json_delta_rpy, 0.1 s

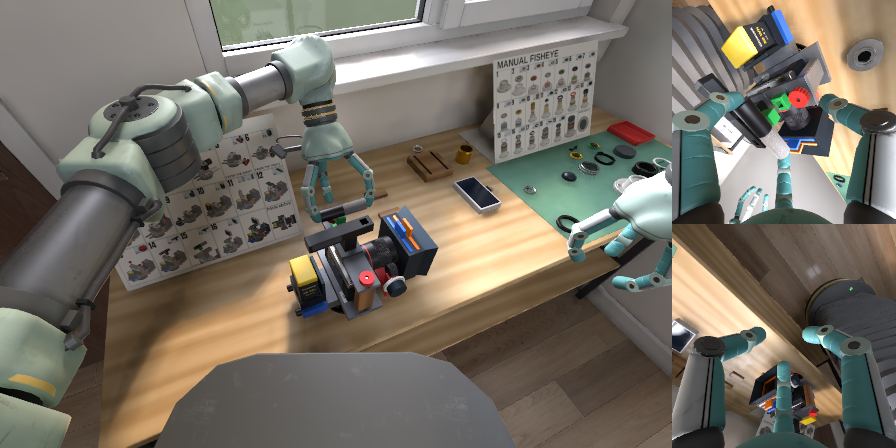R 357 -400 251, 0 0 -100, -64 77 0, 49, tips 0 -32 146, 28 17 147, -28 16 147. L 523 -9 206, -45 -19 -87, 81 32 -49, 96, tips 0 53 146, 50 -29 147, -49 -29 147. Base. Head -1 49. Camera 104 -3 629, 65 -1 -76, -1 -100 0

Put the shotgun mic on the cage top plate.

{"left": {"position": {"x": 0.2, "y": -0.3, "z": -1.8}, "rotation": {"roll": 0.0, "pitch": 0.1, "yaw": -0.3}, "grip": 0.57}}
